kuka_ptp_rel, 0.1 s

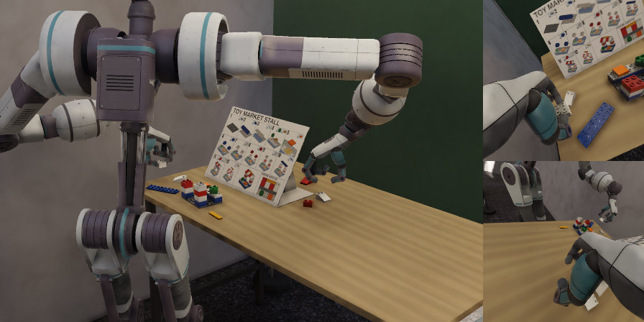R joints 83 98 -100 110 123 -61 -93, 332 -515 122, -12 -2 -99, 2 100 -2, 23, tips 24 28 133, 25 89 135, 9 54 93. L joints 43 49 -49 118 49 -59 15, 549 112 78, -9 -7 -99, -75 66 2, 13, tips 24 -34 133, 26 -80 135, 9 -55 78. Torso joints 524. Base. Camera -1552 -538 826, 94 15 -32, 16 -99 0

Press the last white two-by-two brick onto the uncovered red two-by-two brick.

R: PTP_REL {A1 0.03, A2 0.10, A3 0.05, A4 0.16, A5 -0.07, A6 0.02, A7 0.08}
R: GRIP(23.6)
L: PTP_REL {A1 -0.35, A2 -0.89, A3 -0.81, A4 2.09, A5 -1.96, A6 -1.20, A7 1.70}
L: GRIP(0.0)
